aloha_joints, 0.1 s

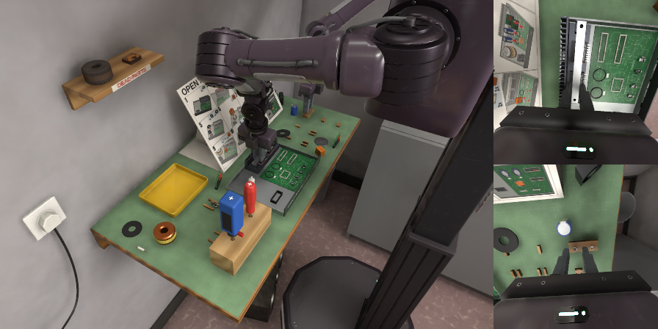R joints 73 61 -115 93 -50 -10 -60, 403 -350 41, 0 0 -100, -1 -100 0, 24. L joints 82 8 -126 83 -45 -3 -105, 425 -1 51, 0 -12 -99, -100 1 0, 13. Torso joints 927. Base. Camera 33 731 804, 37 -62 -69, -86 -51 -1
[1.424, 0.146, -2.203, 1.456, -0.786, -0.049, -1.831, 0.12, 1.267, 1.066, -2.008, 1.617, -0.870, -0.180, -1.042, 0.22, 0.927, 0.000, 0.000, 0.000]

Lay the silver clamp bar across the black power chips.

[1.424, 0.144, -2.202, 1.455, -0.788, -0.048, -1.829, 0.24, 1.258, 1.057, -2.009, 1.607, -0.861, -0.181, -1.043, 0.22, 0.927, 0.000, 0.000, 0.000]
